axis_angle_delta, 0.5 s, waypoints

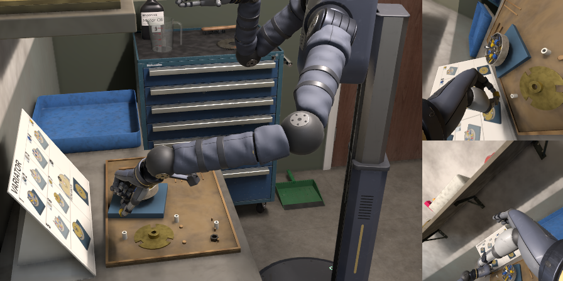R 426 53 1419, 21 97 -11, 96 -19 19, 96, tips 15 -12 123, 21 106 124, 4 106 125, -13 107 122, -28 104 102. L 559 492 995, 43 20 -88, -43 90 0, 1, tips 15 -35 123, 16 -60 125, 7 -44 64, -10 -42 57, -22 -41 52. Camera 218 1548 1769, 10 -88 -47, -99 -11 0

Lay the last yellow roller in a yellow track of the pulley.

right position: 0.1 0.0 0.0
left position: -0.8 -5.7 2.6; rotation: -0.17 0.52 -0.84 27.5; gripper: 0.0; thumb: 0.1 -0.8 -0.3; index: 0.1 0.9 -0.3; middle: 0.0 -0.1 -0.1; ring: 0.0 0.0 0.0; little: 0.0 -0.1 -0.1
